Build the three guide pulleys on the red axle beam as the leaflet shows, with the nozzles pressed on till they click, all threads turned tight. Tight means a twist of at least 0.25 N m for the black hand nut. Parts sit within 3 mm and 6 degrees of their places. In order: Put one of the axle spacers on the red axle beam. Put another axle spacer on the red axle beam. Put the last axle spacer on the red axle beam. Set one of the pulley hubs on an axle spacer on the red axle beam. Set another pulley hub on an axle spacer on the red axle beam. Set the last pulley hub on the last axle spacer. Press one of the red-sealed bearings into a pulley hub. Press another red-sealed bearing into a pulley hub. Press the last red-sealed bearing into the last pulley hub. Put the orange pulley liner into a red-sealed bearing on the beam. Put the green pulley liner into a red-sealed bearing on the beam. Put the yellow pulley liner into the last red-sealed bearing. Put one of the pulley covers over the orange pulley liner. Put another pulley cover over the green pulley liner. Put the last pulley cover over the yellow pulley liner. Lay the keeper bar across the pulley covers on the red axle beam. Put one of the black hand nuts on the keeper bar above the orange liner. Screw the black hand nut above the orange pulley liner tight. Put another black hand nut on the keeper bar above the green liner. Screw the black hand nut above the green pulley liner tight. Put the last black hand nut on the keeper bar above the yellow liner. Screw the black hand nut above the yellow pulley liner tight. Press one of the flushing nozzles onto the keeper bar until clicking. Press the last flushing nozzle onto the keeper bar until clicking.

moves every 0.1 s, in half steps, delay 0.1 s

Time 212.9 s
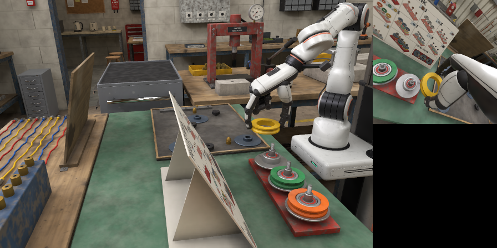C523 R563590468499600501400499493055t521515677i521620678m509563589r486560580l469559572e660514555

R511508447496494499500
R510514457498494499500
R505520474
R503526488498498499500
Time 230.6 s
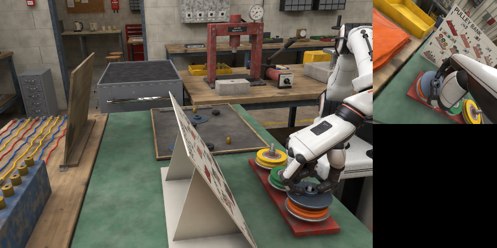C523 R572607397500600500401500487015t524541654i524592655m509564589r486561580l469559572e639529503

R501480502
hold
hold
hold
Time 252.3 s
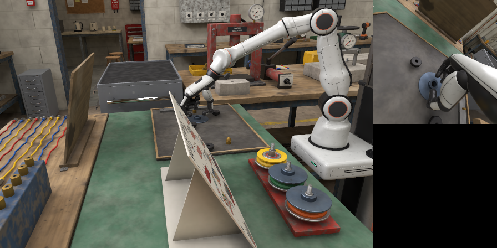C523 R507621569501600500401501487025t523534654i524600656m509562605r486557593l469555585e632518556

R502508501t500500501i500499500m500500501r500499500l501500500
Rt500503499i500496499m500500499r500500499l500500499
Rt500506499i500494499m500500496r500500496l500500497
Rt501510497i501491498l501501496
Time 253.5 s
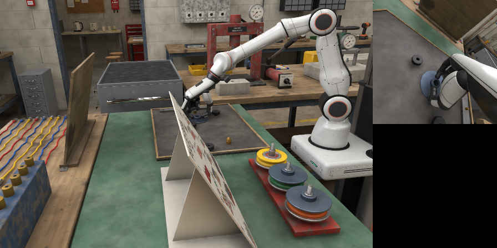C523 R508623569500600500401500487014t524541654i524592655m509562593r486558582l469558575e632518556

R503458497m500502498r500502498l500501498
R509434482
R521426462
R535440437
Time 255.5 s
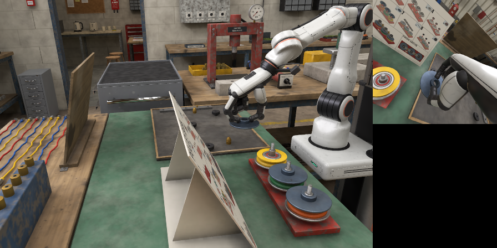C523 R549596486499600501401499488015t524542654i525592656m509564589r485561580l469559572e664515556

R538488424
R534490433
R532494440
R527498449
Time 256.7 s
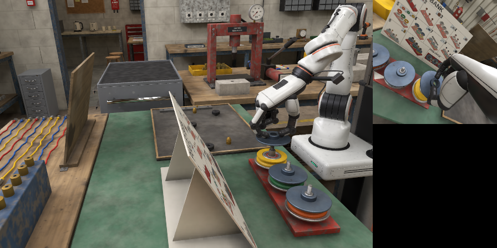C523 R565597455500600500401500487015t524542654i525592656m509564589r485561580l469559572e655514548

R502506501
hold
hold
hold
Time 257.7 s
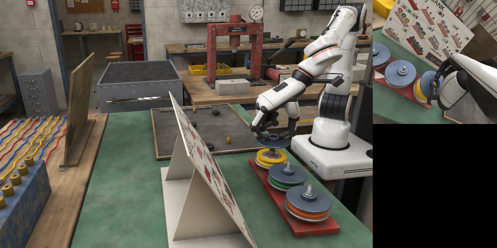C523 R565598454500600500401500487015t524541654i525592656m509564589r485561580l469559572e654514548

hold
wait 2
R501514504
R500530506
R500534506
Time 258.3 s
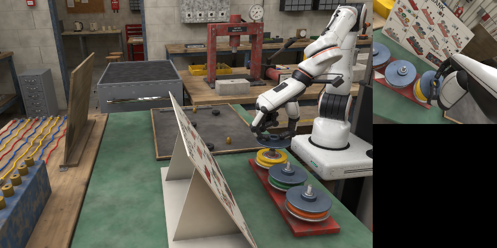C523 R565599454500600500401500487015t524541655i525592656m509564589r485561580l469559572e654514548

R501526504
R501518502
R499514502
hold
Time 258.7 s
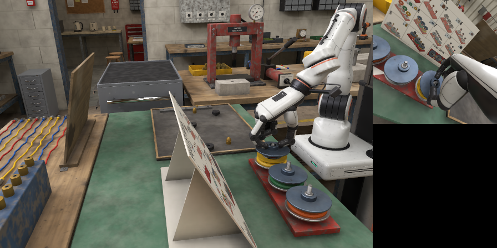C523 R565606455500600500401500487015t524541655i525592655m509564589r485561580l469559572e654514546

hold
hold
R501506502
R501514502
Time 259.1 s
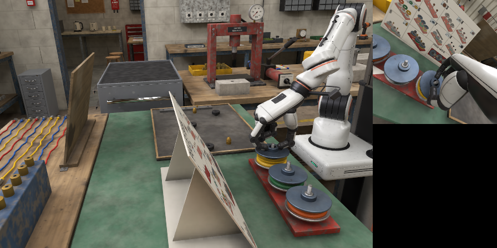C523 R565607455500600500401500487015t525541655i525592655m509564589r485561580l469559572e653514546

R501514502
R501510502
hold
hold
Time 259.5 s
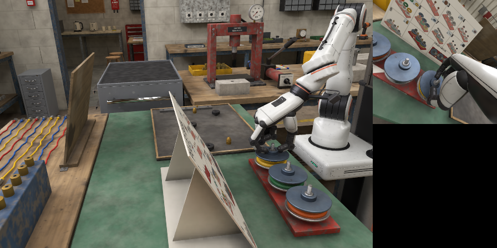C523 R565610455500600500401500487015t525541655i525592655m509564589r485561580l469559572e653514545

hold
R499500502t500504499i500495498
Rt499500500i500499500
Rt500499500i500501500
Rt500499500i500502500
Rt500498500i500502500
Rt500497500i500503500
Rt500495501i500505500
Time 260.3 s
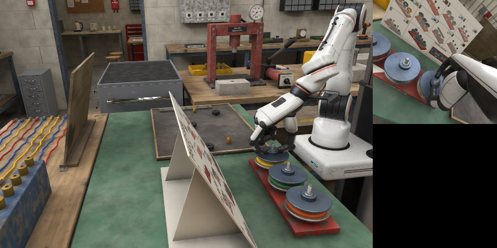C523 R565610455500600500401500487020t524538655i525594655m509564589r485561580l469559572e653514545

hold
Rt499496500i499504500
Ri500501500r501500500l499500500
Ri500499500
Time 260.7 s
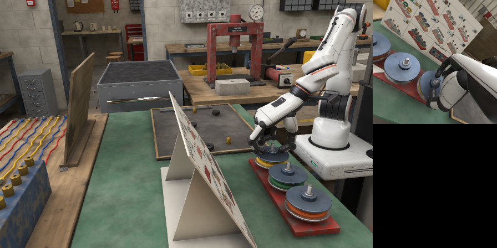C523 R565610455500600500401500487026t524534655i525599655m509564589r485561580l469559572e653514545

Rt500499500
R501486502t500501500
R501462502i500499501r499500500l501500500
R497436510499502502500t500502500i499500501m500498517r499496514l503496513
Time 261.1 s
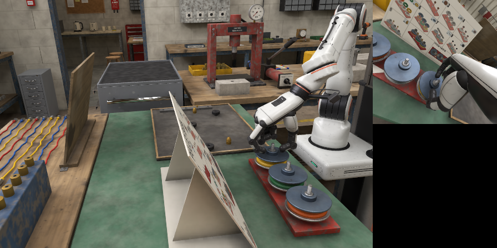C523 R565608455500600500401500487026t524534654i525598655m509564589r486561580l467559572e653514546

R490420522500504500500
R479430546500506500500r500498511
R464460575500510500500l500500502
R455486593501514498500
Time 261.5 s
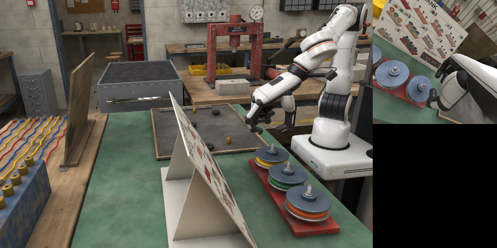C523 R562594462499600499400499491023t524535654i524598656m509562605r486557593l470555585e656514550

R451500598501516498500
R454506597502516501500
R454508597501518502500
R453510599501522502500
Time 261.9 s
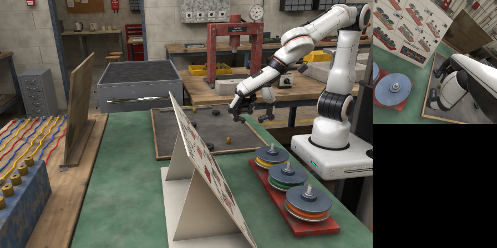C523 R552594483501600499400501502023t524535654i524598656m509562606r486557594l470555585e661514555

R453510599504526501500
R453510599504530501500
R454512595502530501500
R454512597502532501500
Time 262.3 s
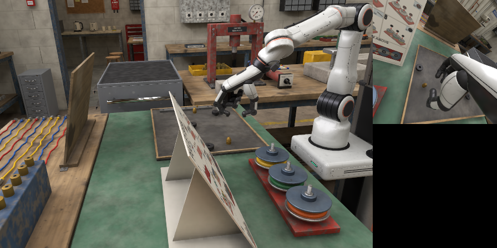C523 R541596504501600499402501522023t524535654i524598656m509562606r486557594l470555584e663514554

R451510598503534503500
R451510598503536503500
R454512597504538501500
R454512597504538501500
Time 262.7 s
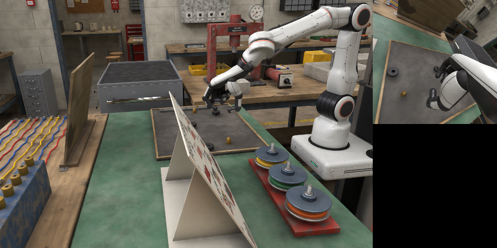C523 R531599525500600498411501546023t524535654i524598656m509562606r486557594l470555584e659514551

R454512597504536501500
R454512597504536501500
R454512597504536501500
R452510596503536503500
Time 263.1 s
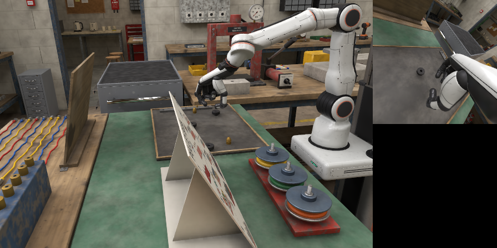C523 R521602546501600498427502568023t524535654i524598656m509562606r486557594l470555584e649514548

R452510595503536503500
R453510599504534501500
R453510599504534501500
R454508597504532501500
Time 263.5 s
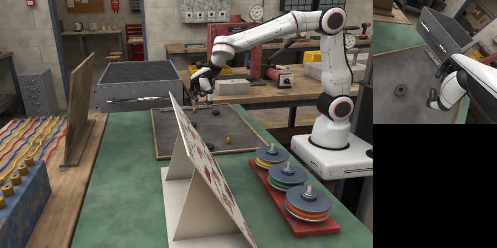C523 R511604567501600499447502585023t524535654i524598656m509562606r486557594l470555584e635517548

R452508596504532501500
R455510591502530501500
R459510586502526501500
R464512577503522503500
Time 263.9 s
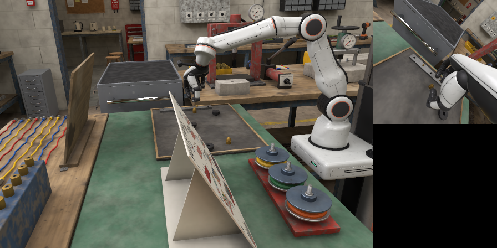C523 R501606588501600499468502595023t524535654i524598656m509562606r486557594l470555584e620522552

R470514560503518503500
R477516545504514501500
R483518537502512501500
R489516524501508502500
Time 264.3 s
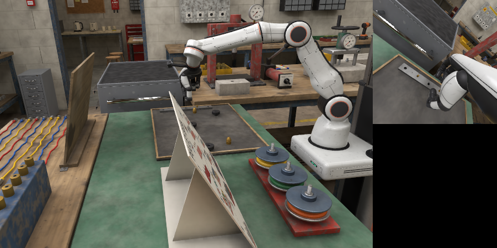C523 R495609601501600499480501598023t524535654i524598656m509562606r486557594l470555584e608528556

R494514513501504502500
R498512506
R501510504
hold
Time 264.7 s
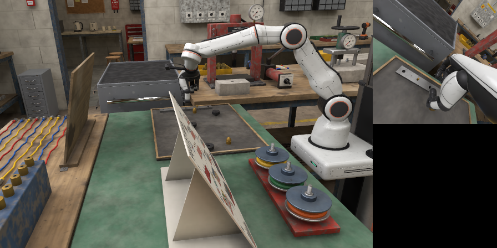C523 R493613603500600500483500599023t524535654i524598656m509562606r486557594l470555584e605531557

hold
R502498499
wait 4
R502498499
R503498497
hold
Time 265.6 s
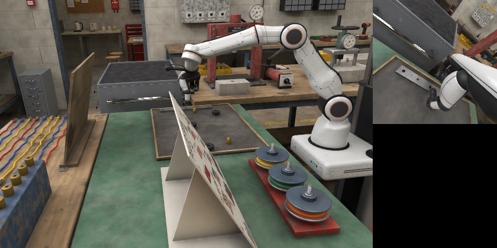C523 R493613604500600500483500599023t524535654i524598656m509562606r486557594l470555584e605531557

hold
R502498501
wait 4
R502520499
R502540499
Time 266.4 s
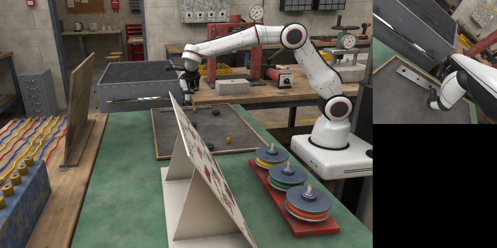C523 R493613603500600500483500599023t524535654i524598656m509562606r486557594l470555584e605531557

R501546498
R501536496
R505522491
R506510487
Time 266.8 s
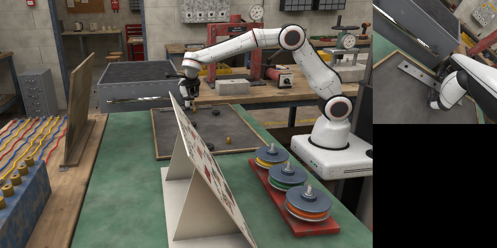C523 R493622603500600500483500599023t524535654i524598656m509562606r486557594l470555584e603532557

R503500490
hold
R501500502
R500502506t500503500i499500500
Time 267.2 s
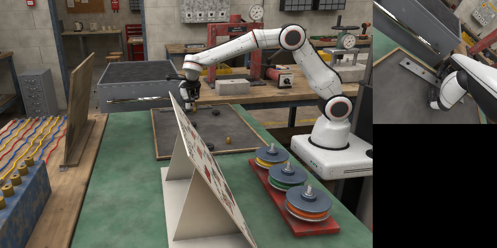C523 R494623601500600500483500599024t524535654i524599656m509562606r486557594l470555584e603532557

R500506506i500498499m500500499
R501508502t501509498i501493498m500500496r500501497l501501497
R502508501t501514495i502487496m500499495r500500496l501501496
Rt502517494i503485495m500500495r500500496
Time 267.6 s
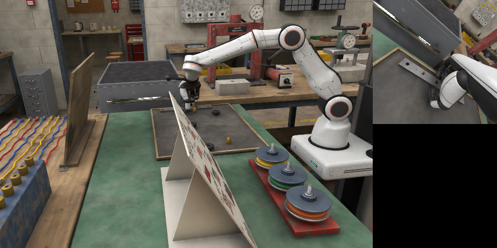C523 R493624602499600500483500599018t524539654i524596655m509562604r486557593l470555584e603532557

Rt501511496i502489496m500500495r500500496l501501496
Ri502488496m500500496r500500496
Rt501514495i502484495m500500496r500501496l501501497
Rt502515494i503483494m500500496r500501496l500501497
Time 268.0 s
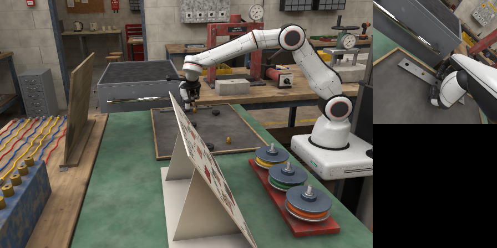C523 R493624602499600500483500599011t525545653i525593654m509562597r486557587l470557579e603532557

Rt502516494m500500496r500501496l500501497
Rm500500496r500501496l500501497
Rm500501496r500501497l500501497
hold
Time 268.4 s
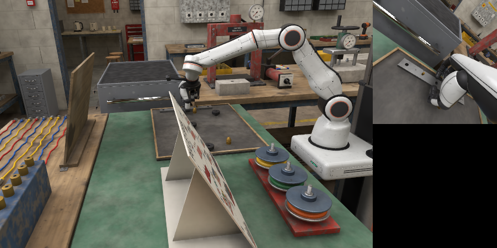C523 R493624602499600500483500599011t525545653i525592655m509562592r486558583l470558575e603532557

R502504499m500502498r499502498l500501498
R502498499
R502488499
R502474499
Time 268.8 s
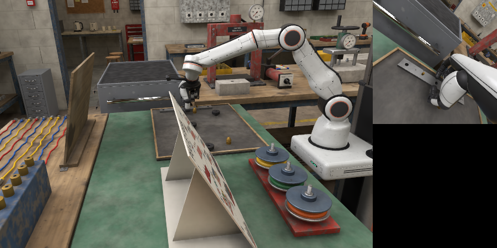C523 R494624602499600500483500599012t525545654i525592655m509564589r486560580l469559572e603532557

R500464500t502518492i503482492r500501499
R500460500
R502470501
R502478501
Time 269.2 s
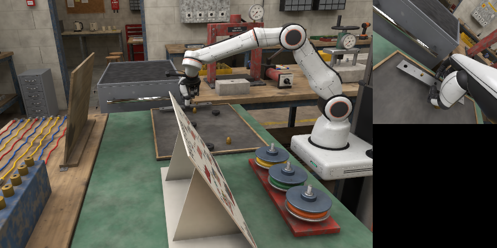C523 R493619602499600500483500599012t525544655i526591656m509564589r486561579l469560572e604531557

R502486501
hold
hold
hold
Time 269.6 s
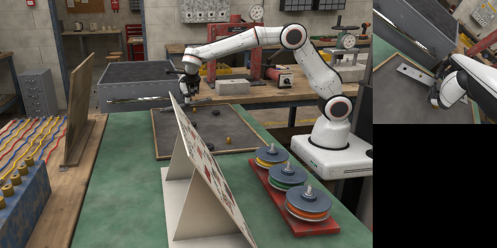C523 R494617602500600500483500599012t525544655i526591656m509564589r486561579l469560572e605531557

hold
hold
R502502501
R502512501501500498500
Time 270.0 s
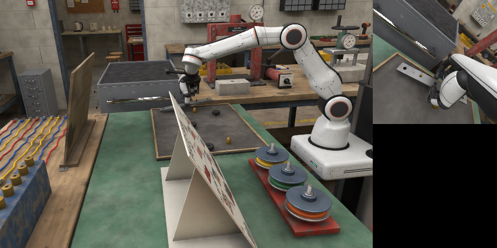C523 R493617602500600500483500599012t525544655i526591656m509564589r486561579l469560572e605531557

R502518499
R502514499
R502510501
R502512501
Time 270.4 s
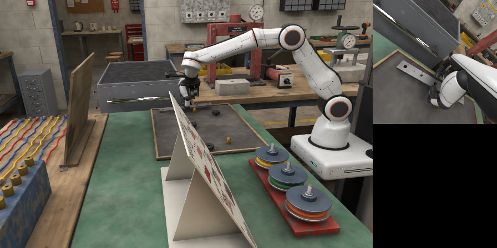C523 R494621602501600500483500599012t525544655i526591656m509564589r486561579l469560572e603532557

Rt502520491i502482492
hold
hold
R502494501
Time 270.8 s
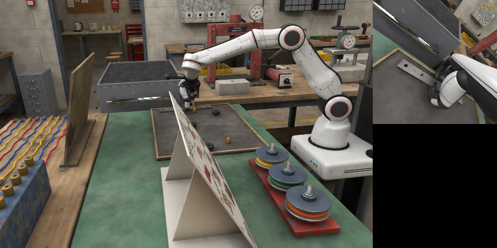C523 R493623602500600500483500599011t525545655i526591657m509564589r486561579l469560572e603532557

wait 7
R502498499t502513494i502486493
Rt500504498i500496498
Rt500499500i500501500
Rt500498500i500502500r501500500l499500500
Rt500497500i500503500
Rt500495500i500503500m500499502r500499501l500499501
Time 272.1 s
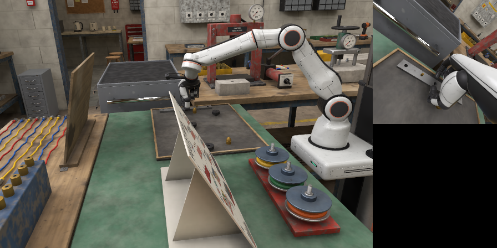C523 R493622602500600500483500599012t525544655i526592657m509564589r486561579l469560572e603532557

Rt499493500i499504500m500499508r499499505l500500504
Rm500499508r499498505l501498505
Ri498502499m500500509r500497510l502497508
R502498501m500500508r500499506l501498505
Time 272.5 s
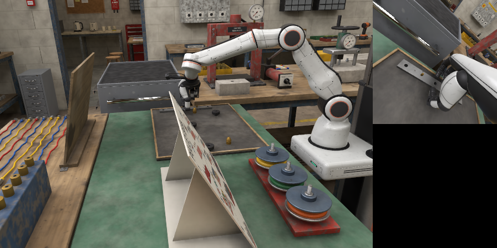C523 R493622602501600500483500599021t524537655i525597657m509563596r486559583l468559575e603532557

Rm500499507r500500505
Rr500500503l500500502
Rr500500503l501500502
R502502501m500500501r500500503l501500502
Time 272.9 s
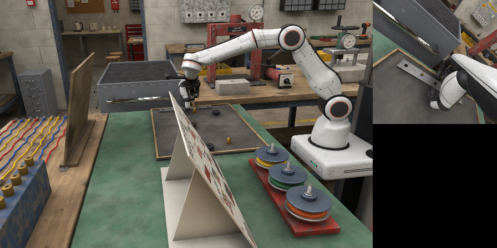C523 R493622602501600500483500599022t524536655i524597656m509562604r486558591l469556581e603532557

R502500501r500499502l501500502
R502478499r500499501
R502454499t500499500i500501500l500499502
R502446501
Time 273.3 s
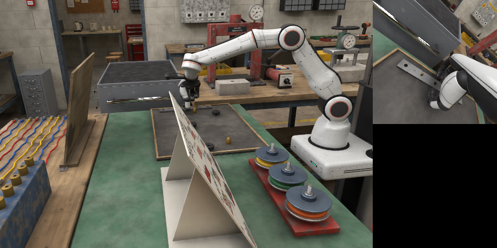C523 R494621602501600500483500599022t524536655i524597656m509562605r486557594l470556584e603532557

R502460501
R500482500l501500500
R496496499
hold
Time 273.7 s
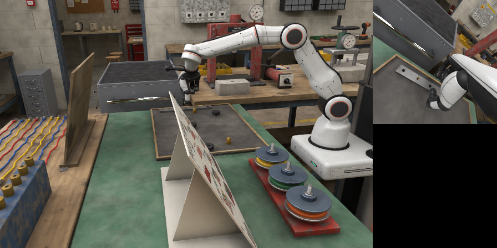C523 R493613602500600500483500599023t524535655i524598656m509562605r486557594l469555585e605531557

hold
hold
hold
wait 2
R500518500499498502500
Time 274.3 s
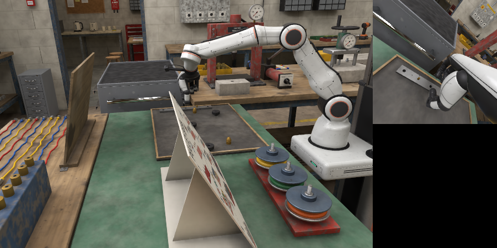C523 R493613602501600500483500599023t524535655i524598656m509562605r486557594l470555585e604531557

R498536501499496502500
R499546502
R502542501t500504500i500497500
R502532501t500503499i500498499
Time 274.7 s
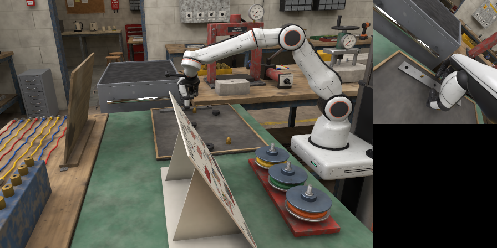C523 R492621602500600500482500598023t524535655i524598656m509562605r486557594l470555585e603532557

R502520501t500509497i501492497m500500497r500501497l500500497
R502512499t500500499i500499500m499500500r499500500l501500500
Rt501505498i501494499m500500498r500500498l500500498
Rt501507498i501493499m500500495r500500496l500500496
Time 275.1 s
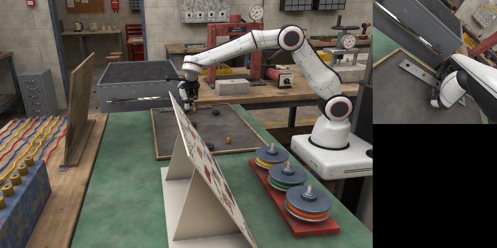C523 R492624603499600501482499598015t524540653i525592653m509562604r486557593l470555583e602533557

Rt501513496i502488497m500500495l501500496
Rt501514495i502488496m500500495r500500496l501501496
Rt502517494i503485495m500500496r500501496l501501497
Ri503484495m500500496r500501496l501501497
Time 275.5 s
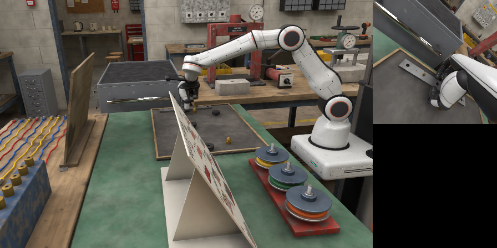C523 R492624603499600501482499598012t524543653i525591654m509562598r486557587l470556579e602533557

Rm500500496r500501496l500501497
Rt501517493i502484494m500500496r499501496l500501497
Rm500500496r499501496l500501497
R502506499m500501497r499501497l500501498
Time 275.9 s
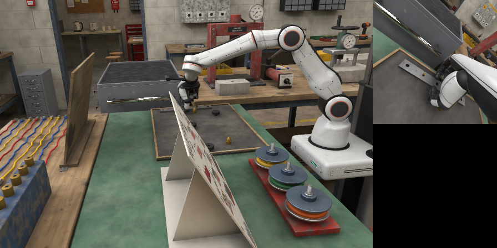C523 R492624603499600500482499598012t524543654i525590655m509562592r486558582l470558574e603532557

R502500499
R502490499m500502498r500502499l500501499
R502476499
R502464499
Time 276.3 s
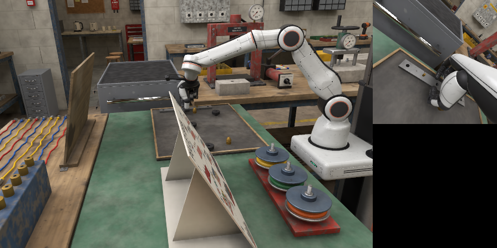C523 R492624602500600500482500598013t524543654i525590656m509564589r486560580l469559573e603533557

R502460501t502520492i503482491r500502499
R502468501
R500478500
R500486500
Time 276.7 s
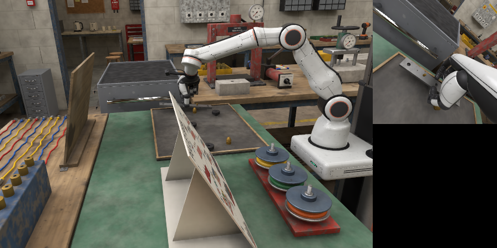C523 R492618602500600500482500598012t524543656i525590656m509564589r486561579l469559572e604531557

R502490501
R504490501
R502490499
R502492499
